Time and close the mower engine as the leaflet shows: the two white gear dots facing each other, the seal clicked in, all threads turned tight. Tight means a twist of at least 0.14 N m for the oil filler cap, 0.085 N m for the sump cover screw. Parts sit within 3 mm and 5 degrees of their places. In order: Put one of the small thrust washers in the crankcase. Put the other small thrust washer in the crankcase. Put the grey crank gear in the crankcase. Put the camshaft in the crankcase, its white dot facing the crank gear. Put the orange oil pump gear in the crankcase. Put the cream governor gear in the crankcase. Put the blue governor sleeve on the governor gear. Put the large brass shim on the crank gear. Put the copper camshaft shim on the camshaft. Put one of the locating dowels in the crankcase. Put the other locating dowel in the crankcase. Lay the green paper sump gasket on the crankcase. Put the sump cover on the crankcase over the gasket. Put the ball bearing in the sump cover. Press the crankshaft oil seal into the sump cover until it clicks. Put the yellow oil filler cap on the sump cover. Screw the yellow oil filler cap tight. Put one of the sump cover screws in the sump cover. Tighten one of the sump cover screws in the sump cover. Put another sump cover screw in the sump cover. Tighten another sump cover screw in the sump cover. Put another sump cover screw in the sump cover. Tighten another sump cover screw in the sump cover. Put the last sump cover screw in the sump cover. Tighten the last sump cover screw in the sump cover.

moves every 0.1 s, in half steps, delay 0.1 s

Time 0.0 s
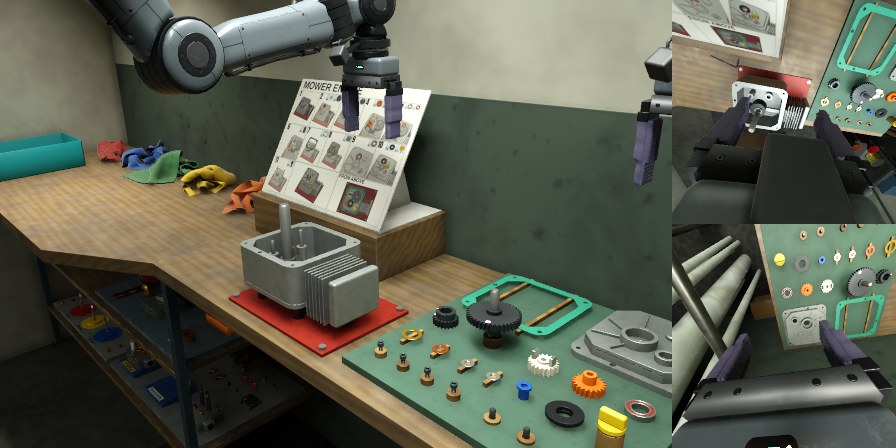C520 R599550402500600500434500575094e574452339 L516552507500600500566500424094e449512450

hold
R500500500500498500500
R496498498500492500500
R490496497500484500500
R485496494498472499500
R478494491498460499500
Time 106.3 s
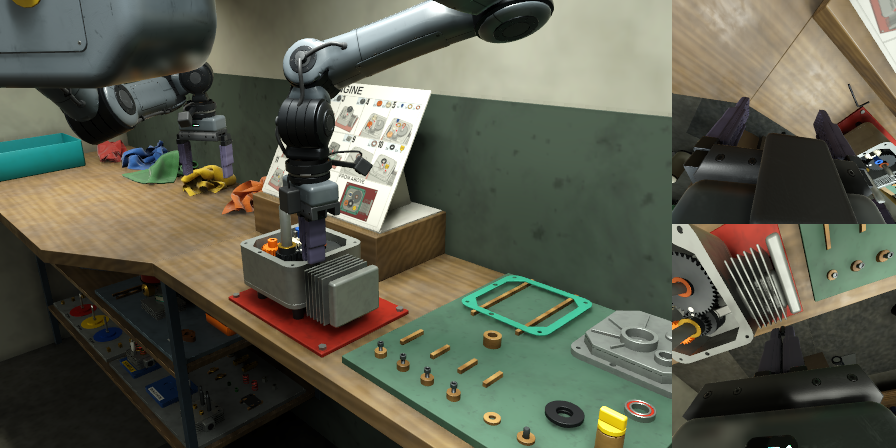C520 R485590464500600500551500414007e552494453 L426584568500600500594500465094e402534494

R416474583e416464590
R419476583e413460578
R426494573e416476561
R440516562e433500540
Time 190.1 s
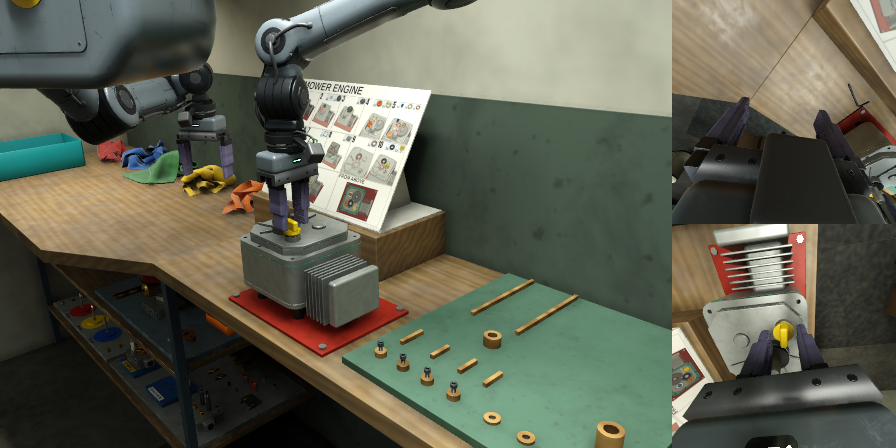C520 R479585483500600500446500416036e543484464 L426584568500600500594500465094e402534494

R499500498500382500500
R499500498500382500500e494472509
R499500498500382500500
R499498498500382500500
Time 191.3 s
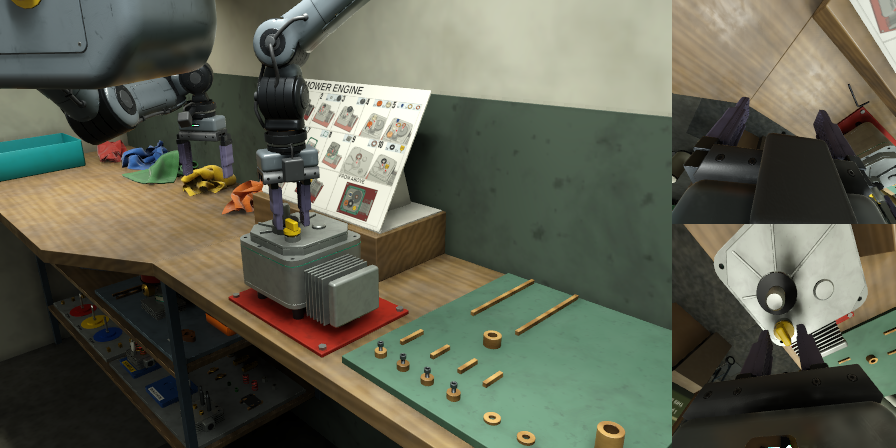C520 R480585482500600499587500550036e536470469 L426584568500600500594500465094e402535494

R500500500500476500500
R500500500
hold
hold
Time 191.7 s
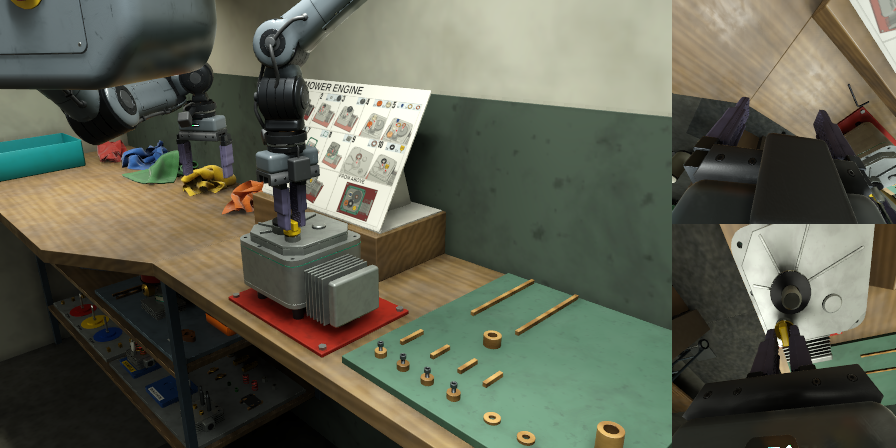C520 R480585482500600499581500559009e536470469 L426584568500600500594500465094e402535494

hold
hold
R500500500500508500500
R500500500500550500500
R500500500501594502500
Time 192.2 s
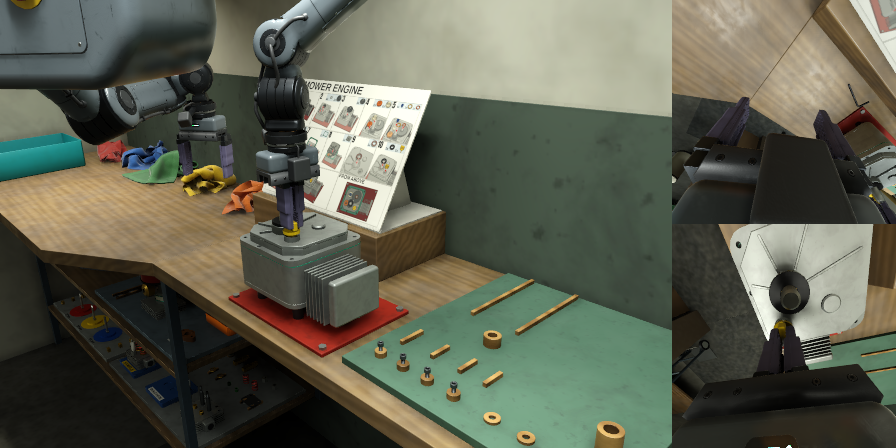C520 R480585482500600499585500553009e537471468 L426584568500600500594500465094e402535494

R498500501500614500500e513526491
R498500501500618500500
R498500501500618500500
R498500501500618500500e513524491
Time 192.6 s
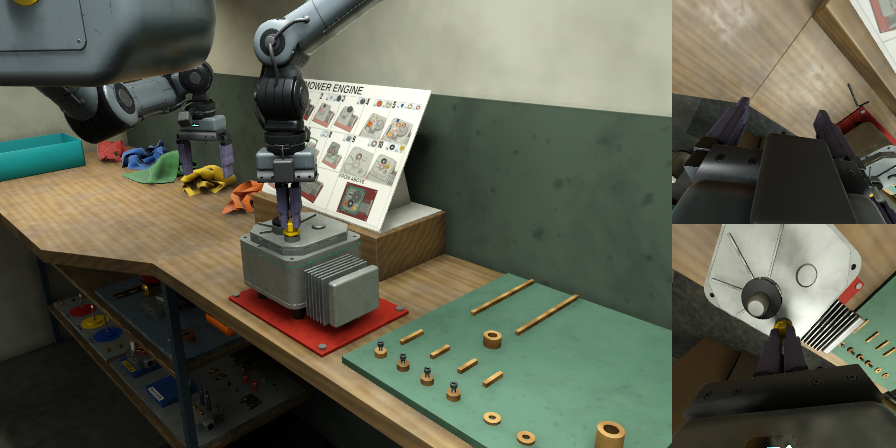C520 R479585482500600500596500471009e540477466 L426584568500600500594500465094e401534494

R501500502500618500500
R501500502500618500500
R501500502500620500500e509520492
R503500501500620500500
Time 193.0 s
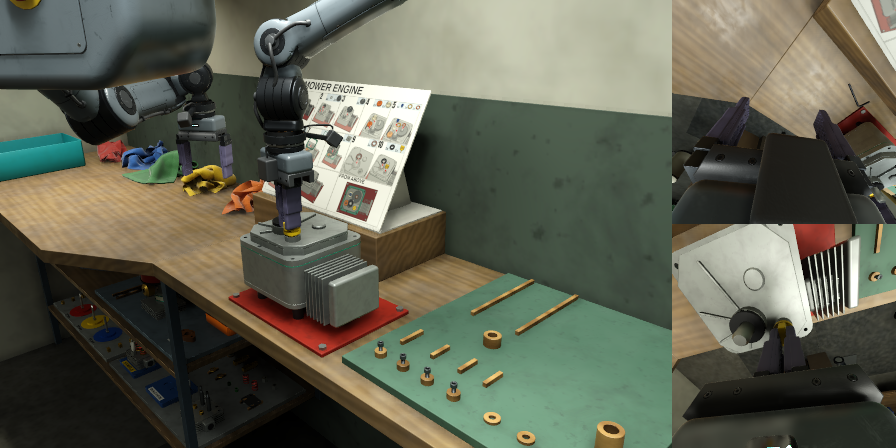C520 R479586483500600500537500407009e542483465 L426584568500600500594500465094e402535494

R503500501500618500500
R504500499500618500500
R504500499500618500500e504518492
R503500498500610500500e501490502
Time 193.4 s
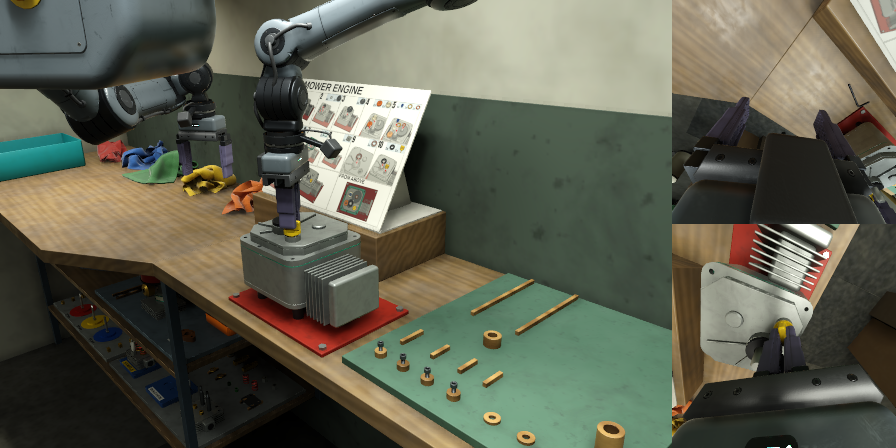C520 R479586484500600501450500413009e543488463 L426584568500600500594500465094e402534494

R503500498500568500500
R502498496500524500500
hold
hold
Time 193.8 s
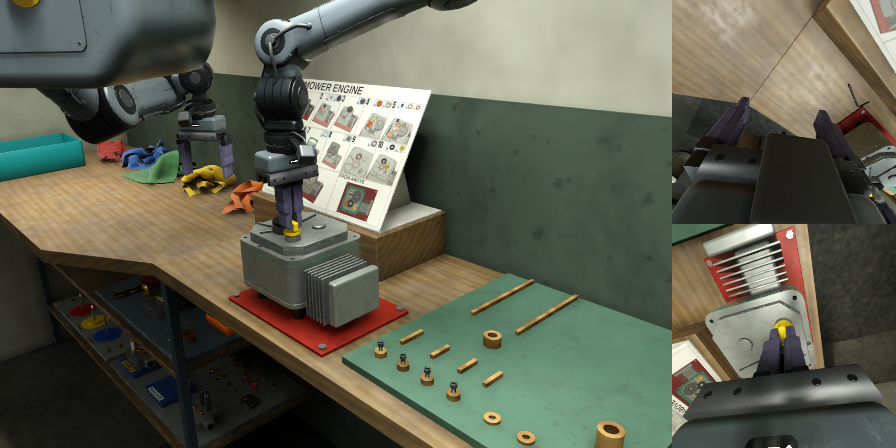C520 R479586484500600501419500441009e543486463 L426584568500600500594500465094e402534494

R502500499500500500500
hold
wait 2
R500500500500500500500
hold
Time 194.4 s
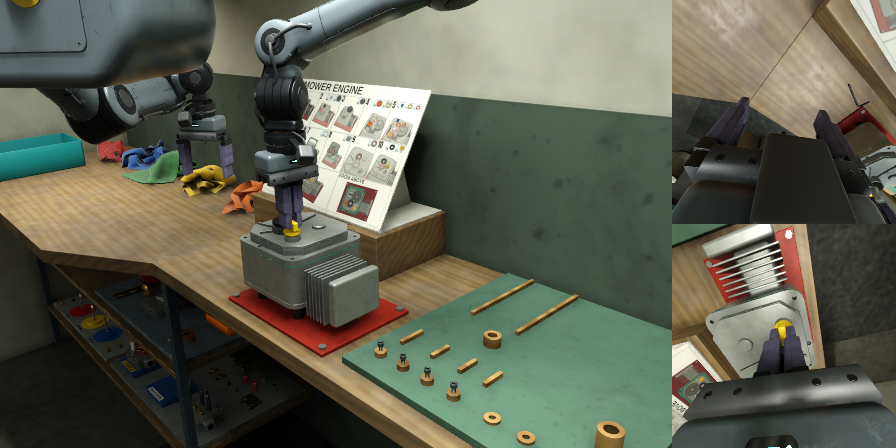C520 R479586484500600500419500442009e543486463 L426584568500600500594500465094e402534494

hold
hold
R502500499500500500527
hold
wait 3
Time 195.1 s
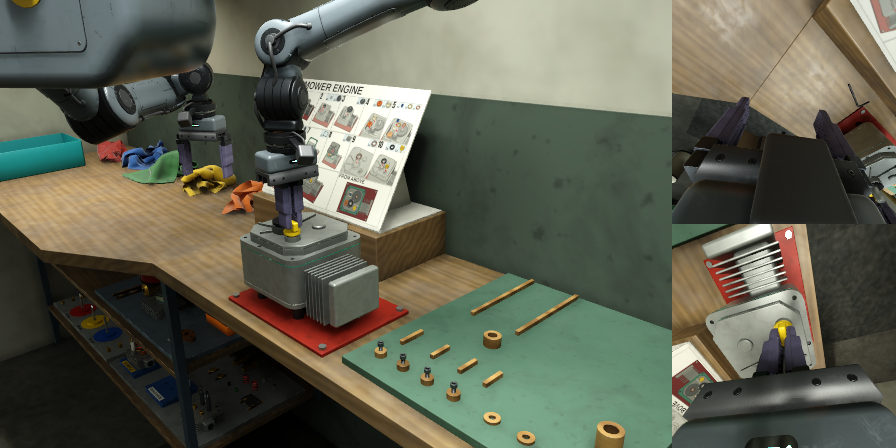C520 R479586484500600500419500442024e543486463 L426584568500600500594500465094e402534494

hold
R498500501
R499500498500466500500
R499498496500418500500
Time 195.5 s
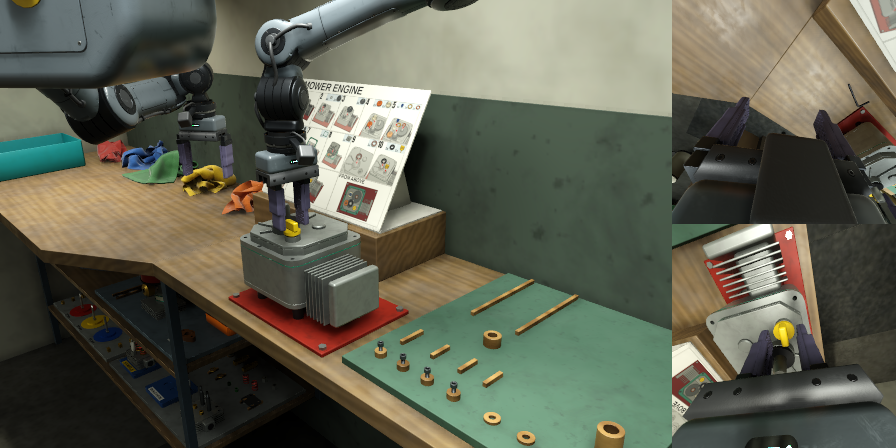C520 R479586484500600500425500434036e543486463 L426584568500600500594500465094e402534494

R501498497500390500500e496474508
R499500498500384500500
R501500497500382500500
R501500497500382500500e489472509
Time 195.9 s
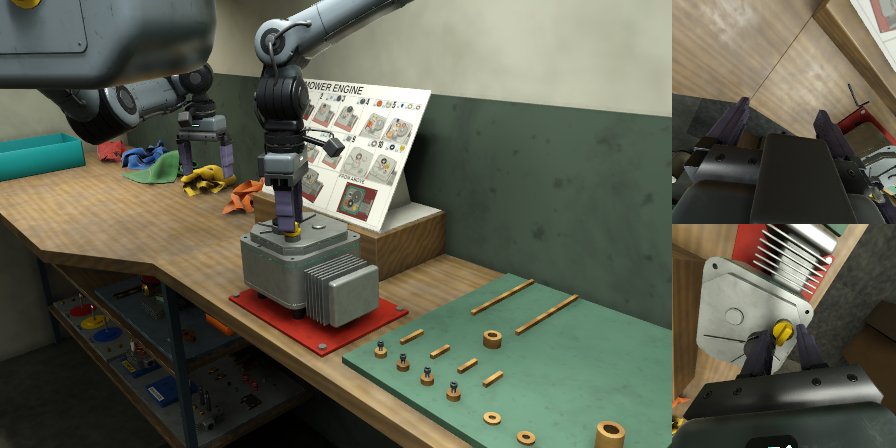C520 R479586483500600500501500400036e542481465 L426584568500600500594500465094e402534494

R501500497500382500500
R499500498500382500500
R501500497500382500500e488472511
R502498499500382500500
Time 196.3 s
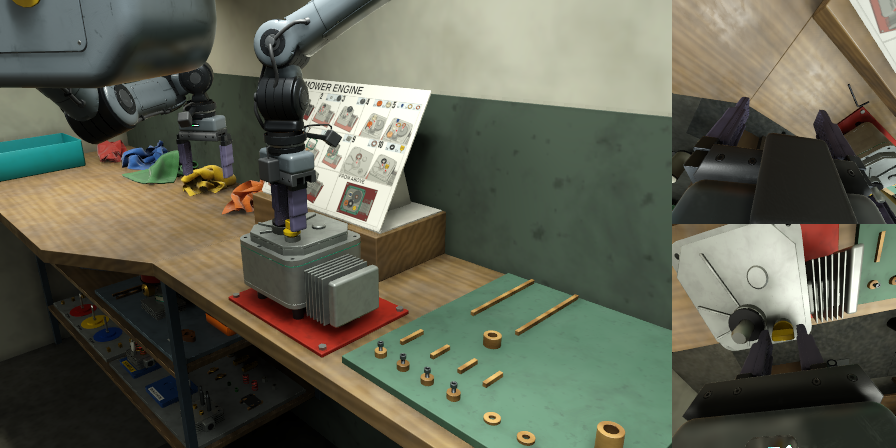C520 R479586482500600500579500438036e539475467 L426584568500600500594500465094e402534494

R502500499500382500500
R503500501500382500500
R503500501500382500500e497490502
R503500501501382502464
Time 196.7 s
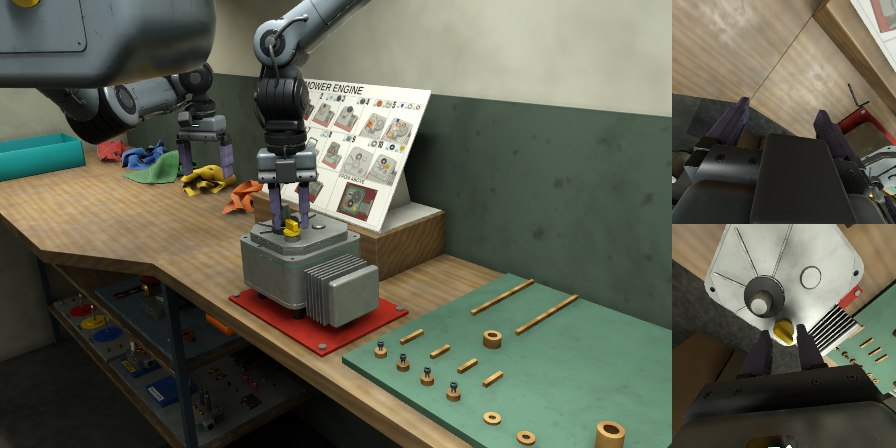C520 R480585483500600499597500523036e537471469 L426584568500600500594500465094e402534494

R500500500501414502500
R500498500500462500500
R500500500
hold
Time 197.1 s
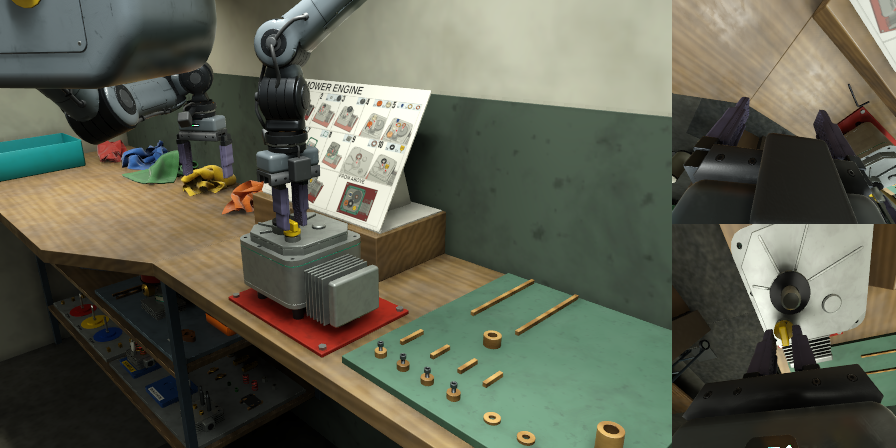C520 R480585483500600500581500559010e536469469 L426584568500600500594500465094e402534494

R500500500500500500500
hold
R499500498500532500500
R499500498500580500500
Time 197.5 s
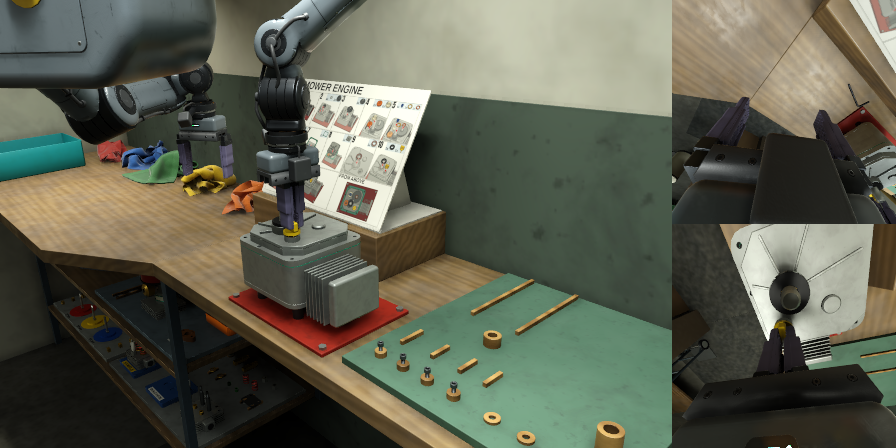C520 R480585482500600500586500551009e536470469 L426584568500600500594500465094e402534494

R497500499500608500500
R498500501500616500500e514526493
R498500501500618500500
R498500501500618500500
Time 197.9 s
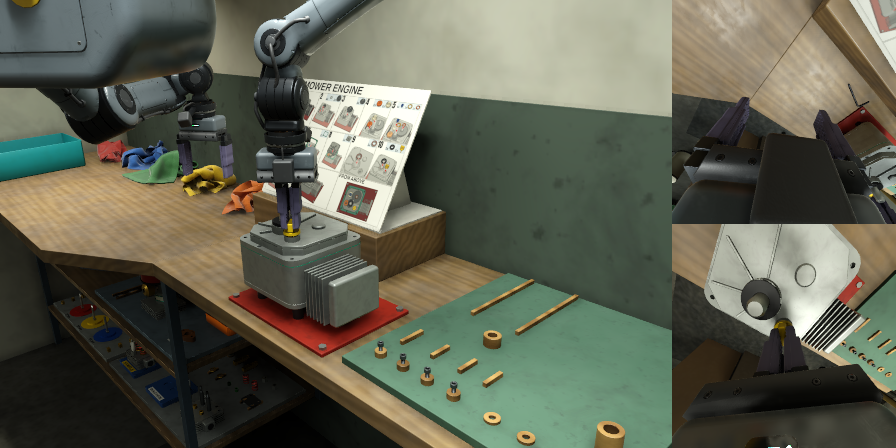C520 R479586482500600500595500469009e540476467 L426584568500600500594500465094e402534494

R498500501500618500500e509528492
R501500502500618500500
R501500502500620500500e509522492
R501500502500618500500
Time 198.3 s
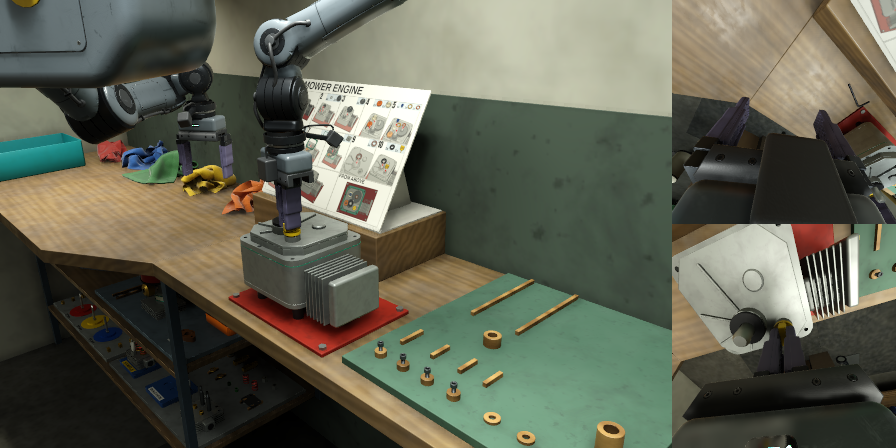C520 R479586483500600500534500406009e542482465 L426584568500600500594500465094e402534494

R503500501500618500500
R503500501500618500500e506524491
R503500501500618500500
R504500499500618500500e502508496
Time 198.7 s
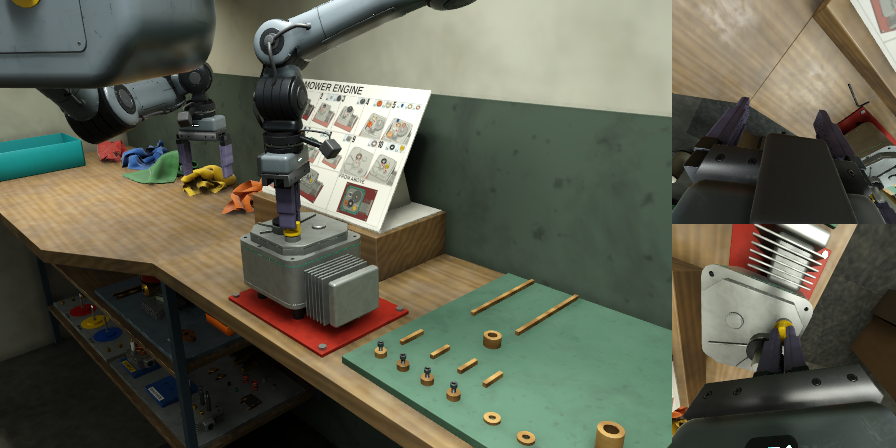C520 R479586483500600500448501414009e543488463 L426584568500600500594500465094e402534494

R503500498500588500500e499488503
R503500498500538500500
hold
R502500496500500500500
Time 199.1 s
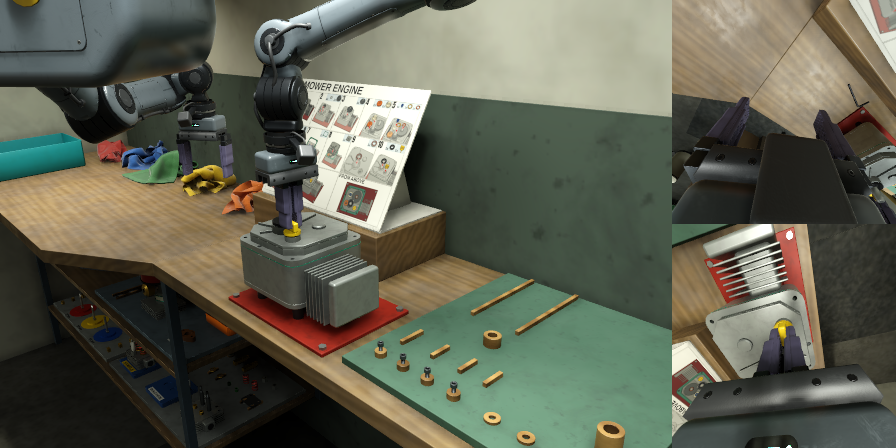C520 R479586484500600500419501441009e543486463 L426584568500600500594500465094e402534494

hold
R502500499500500500500
hold
hold
hold
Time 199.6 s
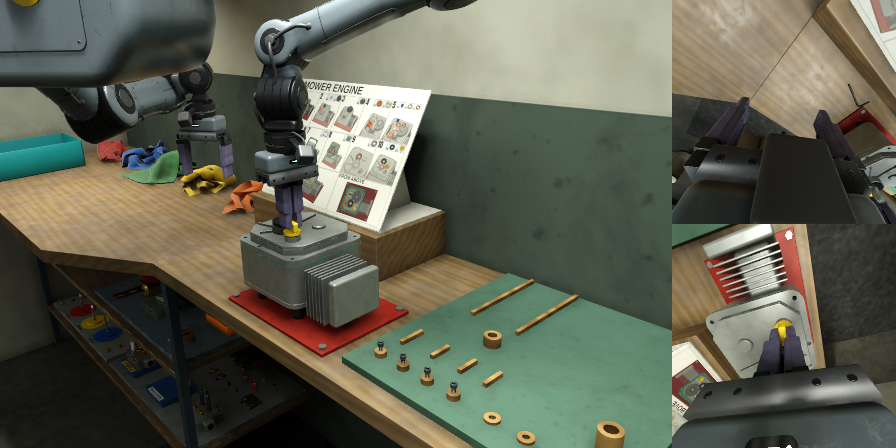C520 R479586484500600500419500442009e543486463 L426584568500600500594500465094e402534494

hold
R502500499500498500527
hold
hold
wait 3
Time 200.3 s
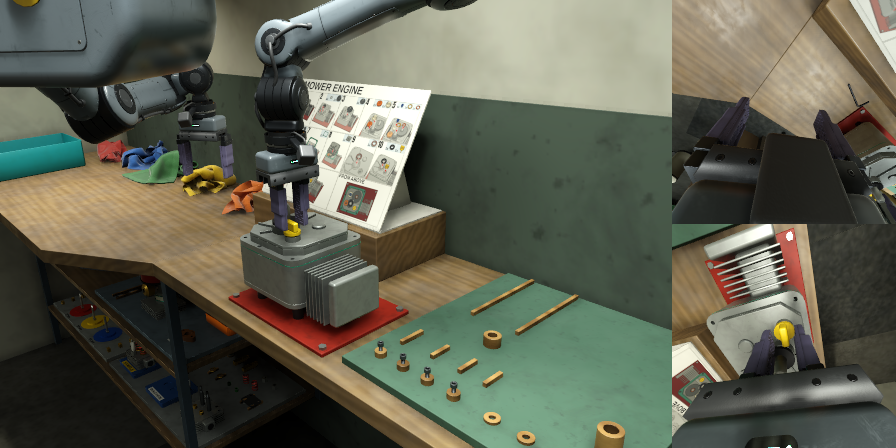C520 R480586484500600500419500441036e543486463 L426584568500600500594500465094e402534494

R499500498500476500500
R498500497500430500500
R498500497500396500500
R501500497500384500500e494472509
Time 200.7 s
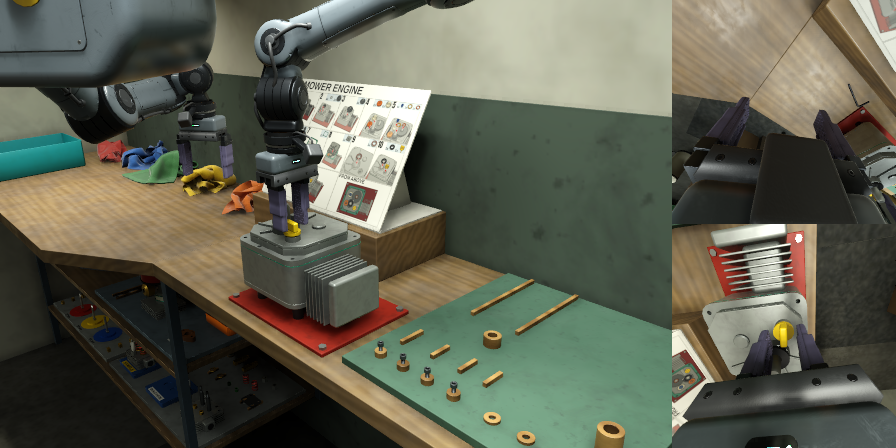C520 R479586483500600500444500417036e542484464 L426584568500600500594500465094e402534494

R501500497500382500500
R499498498500382500500
R499500498500382500500e489474509
R501500497500382500500
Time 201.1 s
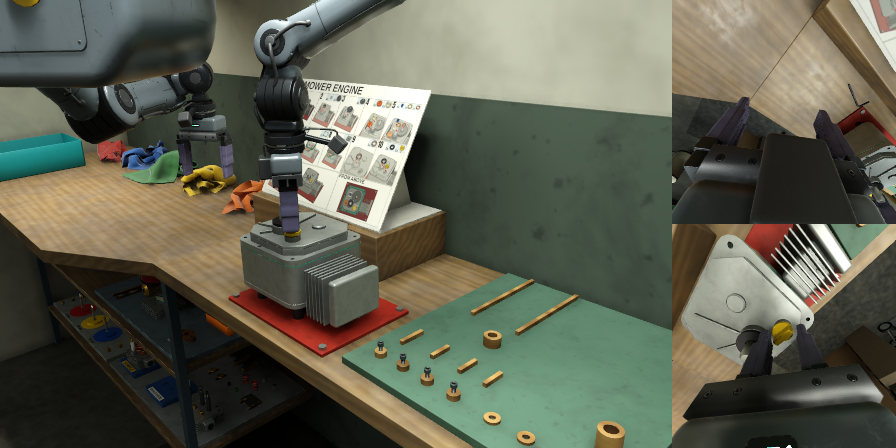C520 R479586483500600500529500404036e540478466 L426584568500600500594500465094e402534494

R503500498500382500500
R502500499500382500500e488472511
R502500499500380500500
R502500499500382500500
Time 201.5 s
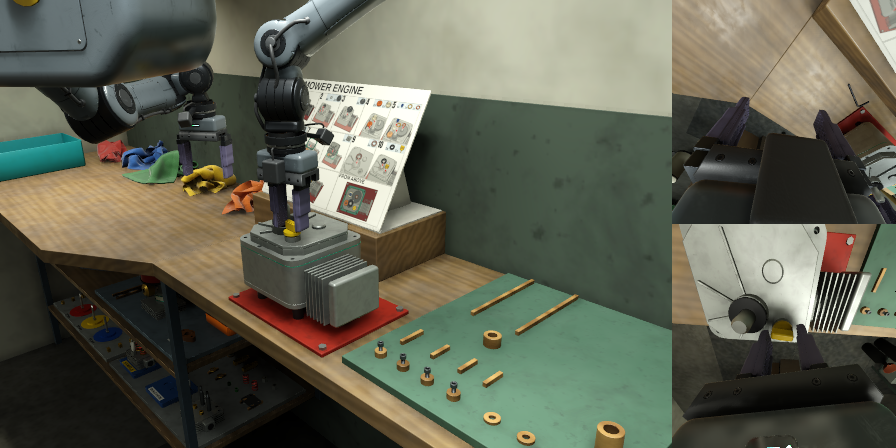C520 R480586482500600500593500464036e538472468 L426584568500600500594500465094e401534495

R502500499500382500500e498492501
R503498501500382500500
R503500501500404500464e500496500
R501500502500452500500
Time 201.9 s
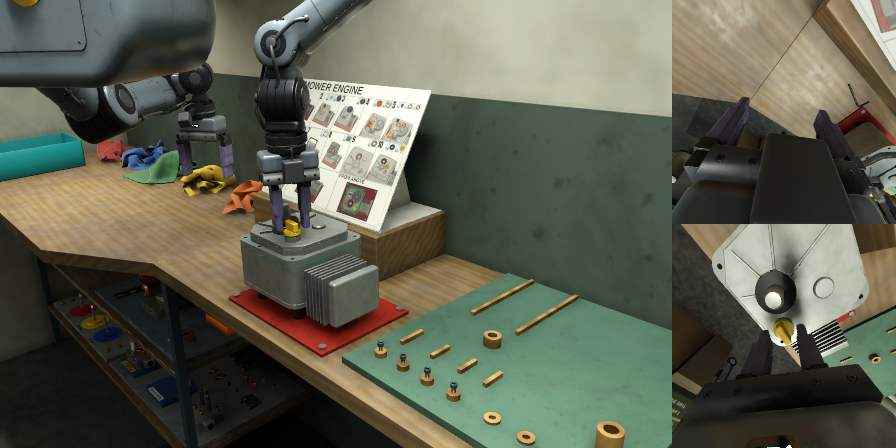C520 R480586482500600500587500549036e537470469 L426584568500600500594500465094e402534494

R500500500500488500500
hold
hold
hold
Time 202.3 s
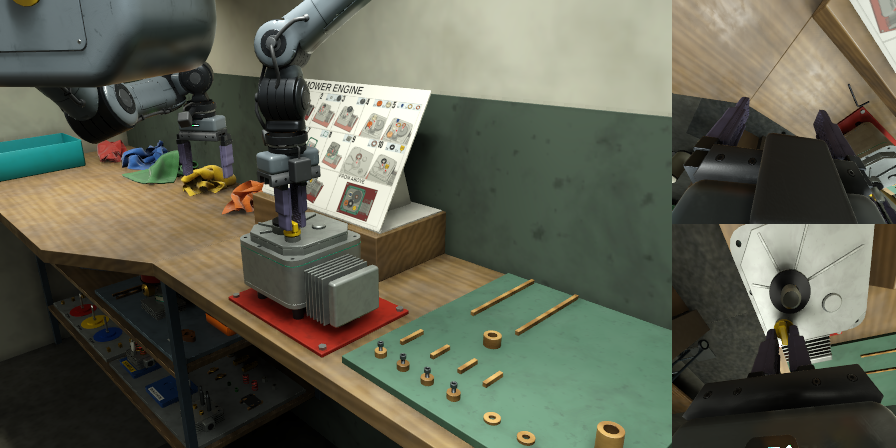C520 R480586482500600500581500559009e537471469 L426584568500600500594500465094e402534494

hold
hold
R500500500500522500500
R499500498500570500500
R497500499500606500500
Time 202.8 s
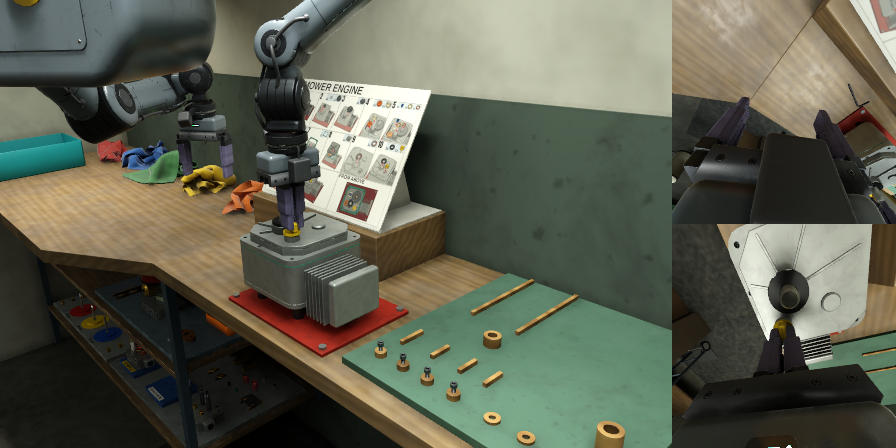C520 R480586482500600500588500547009e538473468 L426584568500600500594500465094e402534494

R498500501500616500500
R498500501500616500500e513524491
R498500501500618500500
R499500503500618500500
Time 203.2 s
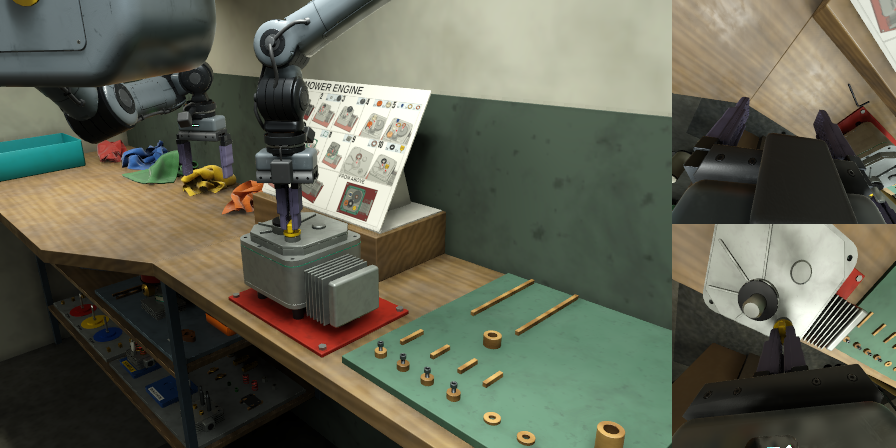C520 R479586482500600500593500463009e540479466 L426584568500600500594500465094e401534495

R501500502500618500500e511524491
R501500502500618500500
R504500502500620500500
R504500502500618500500e509524489
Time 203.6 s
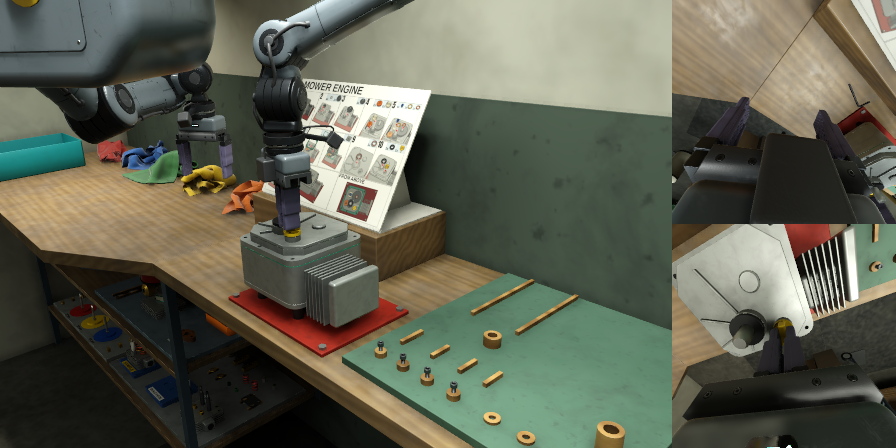C520 R479586483500600500528500404009e542485464 L426584568500600500594500465094e402534494

R506500501500618500500
R506500498500618500500e504516492
R506500498500620500500e500496500
R505500497500596500500
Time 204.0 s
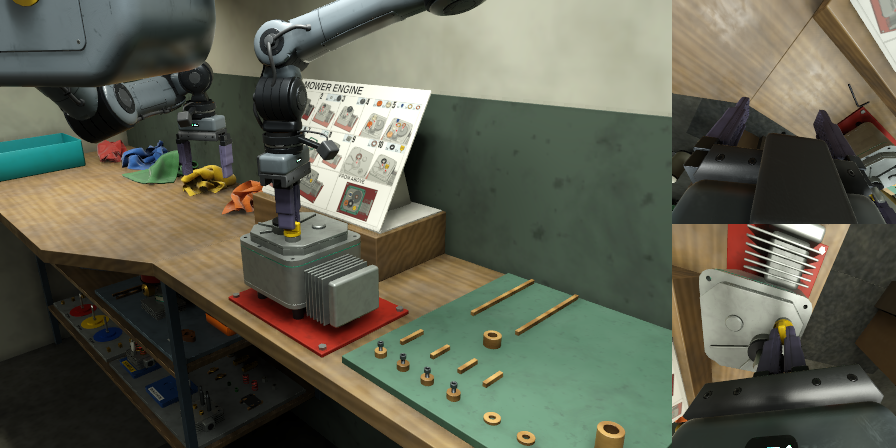C520 R479586484500600500443500418009e543487463 L426584568500600500594500465094e402534495

R504500495500548500500
hold
hold
R502500499500500500500
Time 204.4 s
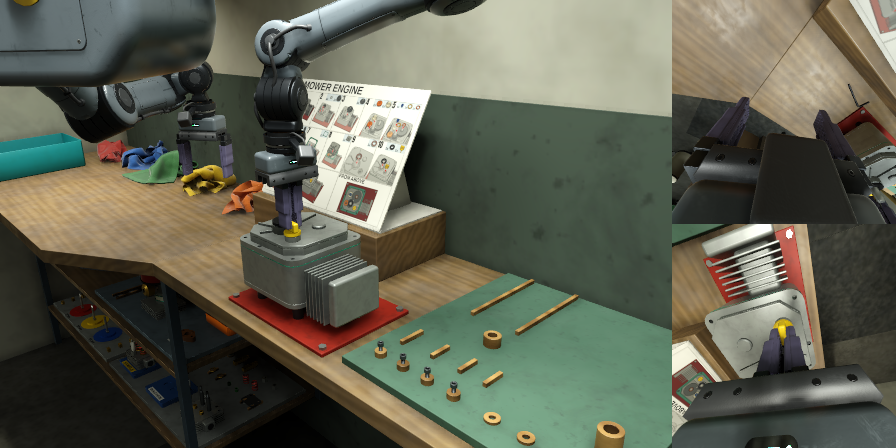C520 R479586484500600500419500441009e543488463 L426584568500600500594500465094e402534495

hold
hold
hold
R500500500500500500500
hold
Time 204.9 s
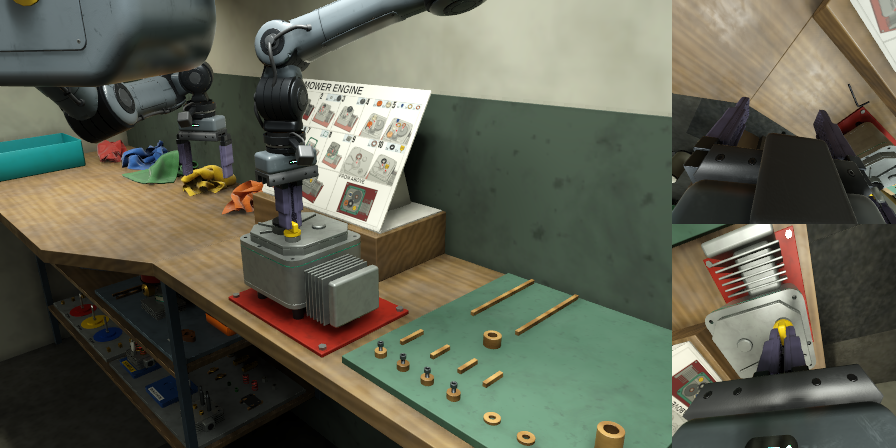C520 R479586484500600500419500442009e543488463 L426584568500600500594500465094e402534494

hold
hold
hold
R500500500500500500527
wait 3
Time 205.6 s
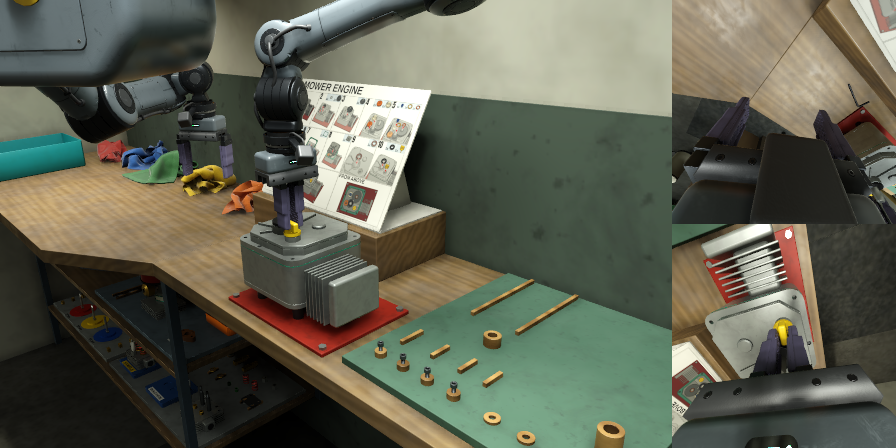C520 R479586484500600500418500442029e543488463 L426584568500600500594500465094e402534495

hold
hold
R501500497500470500500
R501500494500422500500
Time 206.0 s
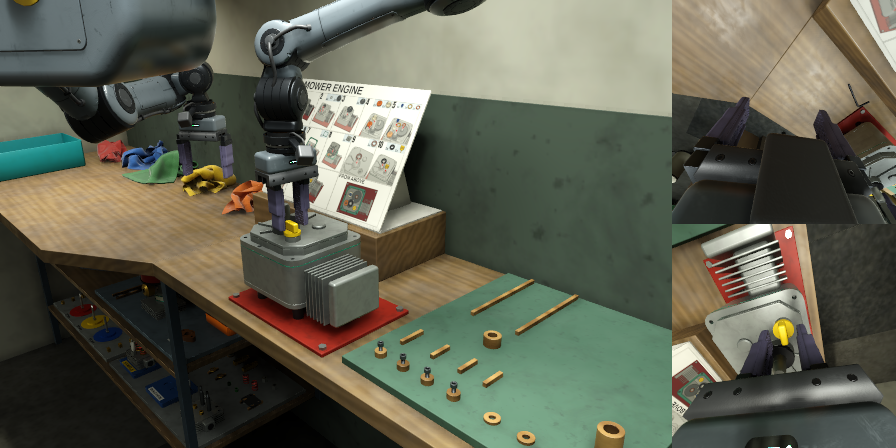C520 R479586484500600500424500435036e543488463 L426584568500600500594500465094e402534495

R501500494500392500500
R499500496500384500500e494474509
R499500496500382500500
R499498498500382500500
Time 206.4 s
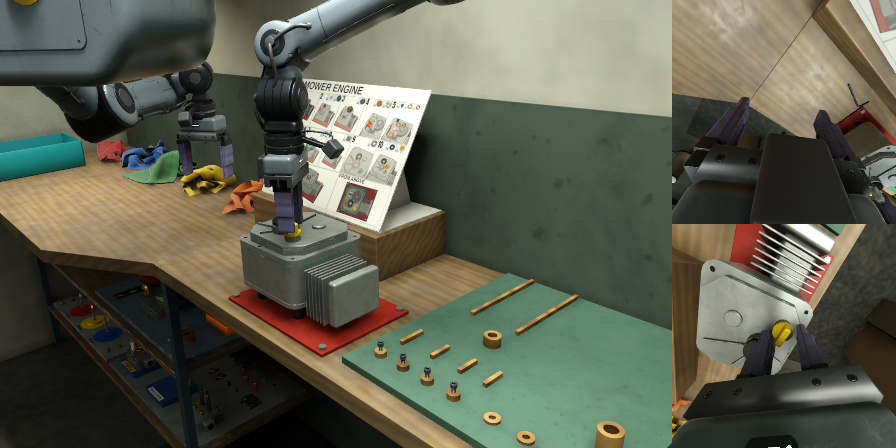C520 R479586483500600500499500400036e542483464 L426584568500600500594500465094e401534495

R501500497500382500500e494472509
R501500497500382500500
R502498499500382500500
R502500499500382500500e489470509
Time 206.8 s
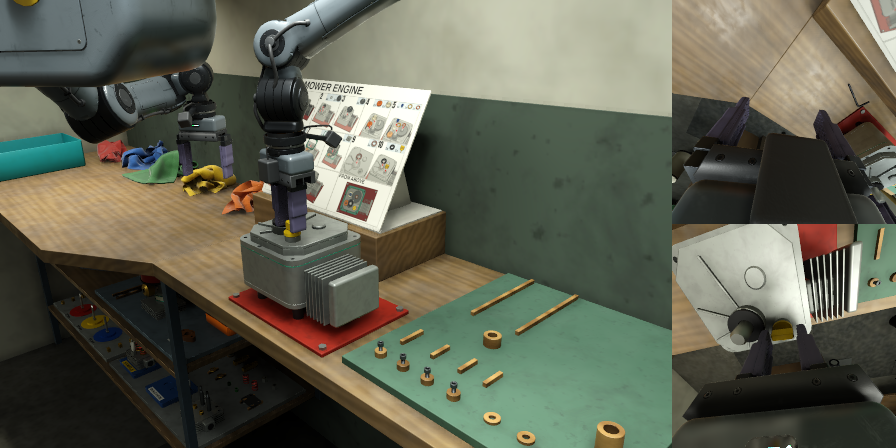C520 R479586482500600500577500437036e540478466 L426584568500600500594500465094e402534495

R502500499500382500500
R502500499500382500500
R503500501500382500500e488470508
R503500501500382500500e495488503
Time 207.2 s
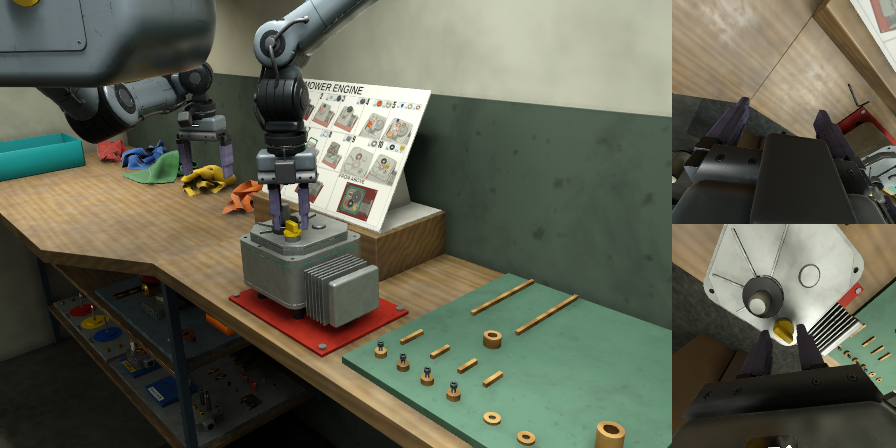C520 R480586482500600500598500521036e537471469 L426584568500600500594500465094e402534494

R501498502500408500464
R502500499500456500500
hold
hold
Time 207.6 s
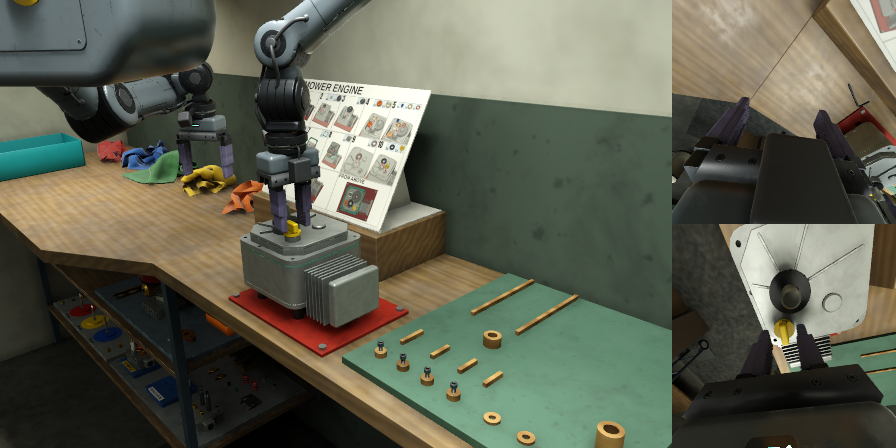C520 R480586482500600500581500559030e537471469 L426584568500600500594500465094e402534495

hold
hold
hold
hold
R498500501500526500500
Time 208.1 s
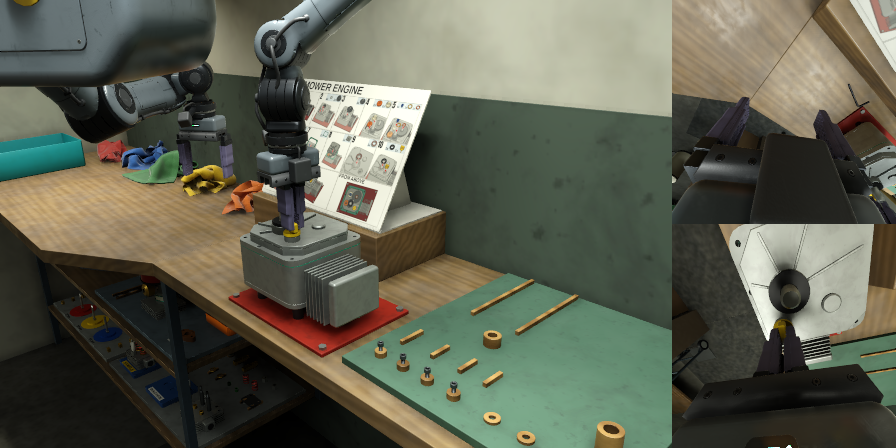C520 R480586482500600500581500559009e537471469 L426584568500600500594500465094e402534495

R497500499500572500500
R497500499500604500500
R498500501500614500500
R498500501501616502500
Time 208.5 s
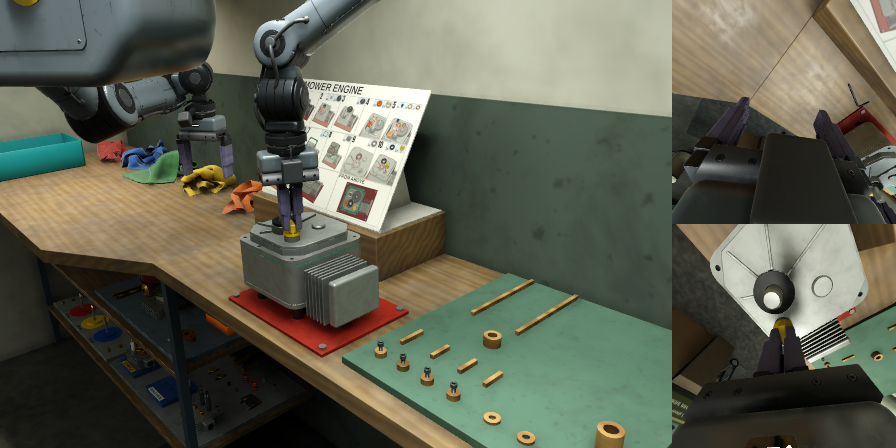C520 R480586482500600500600500506009e539476467 L426584568500600500594500465094e402534495

R498500501501614502500e512524489
R499500503500614500500
R501500502500616500500
R502500503500616500500
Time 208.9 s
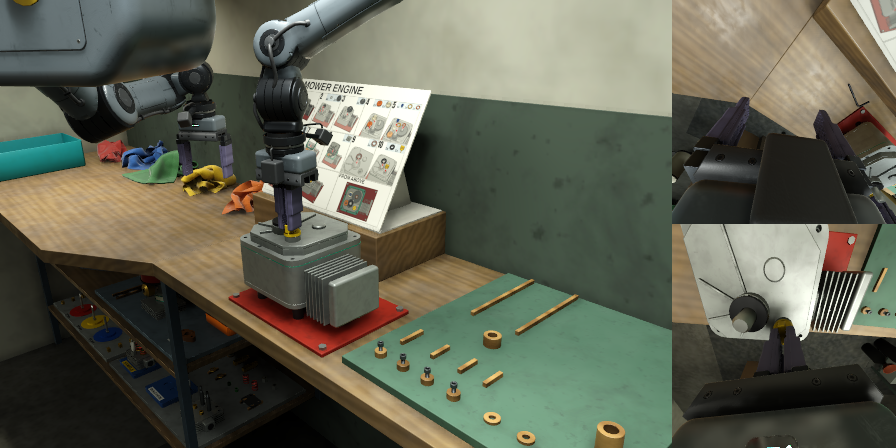C520 R479586482500600500568500427009e542482465 L426584568500600500594500465094e401534495

R504500502500614500500e506522491
R504500502500614500500
R506500501500616500500
R506500498500590500500e507512493
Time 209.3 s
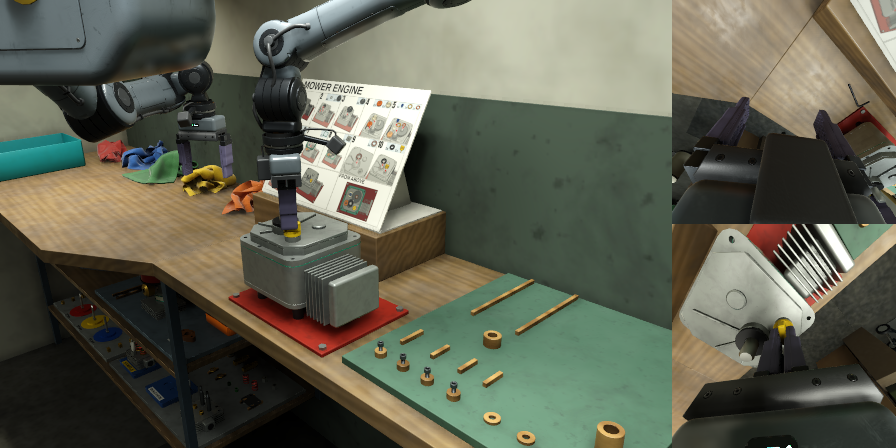C520 R479586483500600500488500401009e543488463 L426584568500600500594500465094e401534495

R505500497500542500500
hold
hold
hold
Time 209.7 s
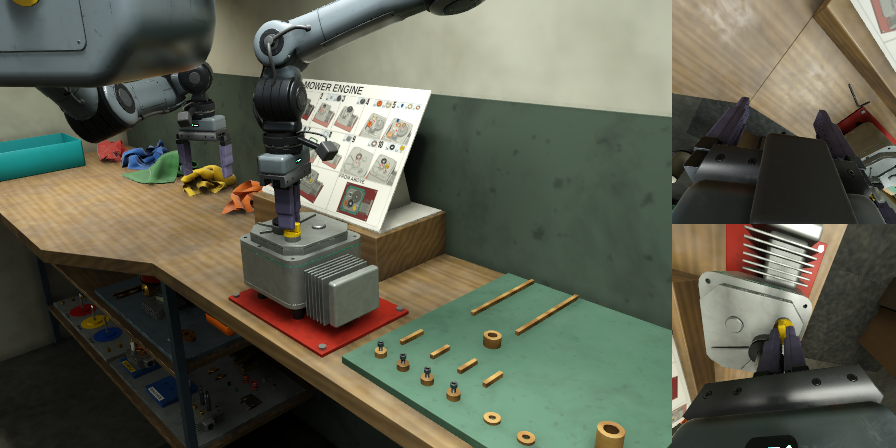C520 R479586484500600501459500409009e543488463 L426584568500600500594500465094e402534495

R506506494500514500500
R507512493500530500500
R507512493500536500500
R506512491500536500500
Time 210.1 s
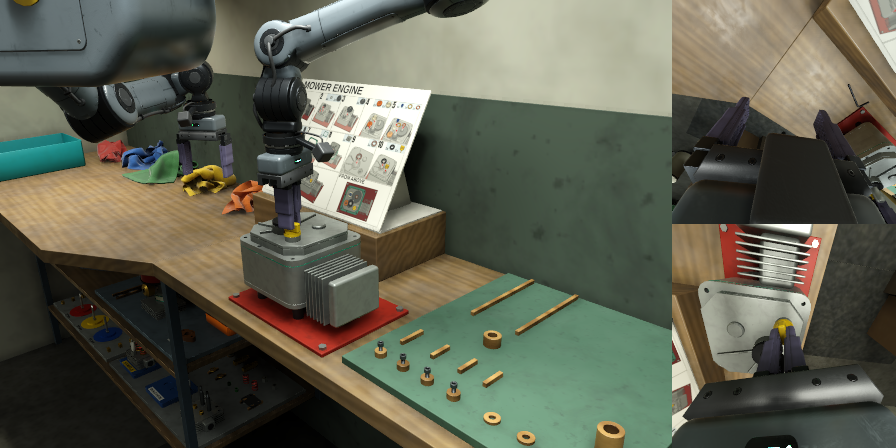C520 R479586484500600501443501418009e543489462 L426584568500600500594500465094e402534495

R506512491498536501500e503498498
R506512491498534501500e499488503
R506512491500526500500e503492501
R506512491500518500500
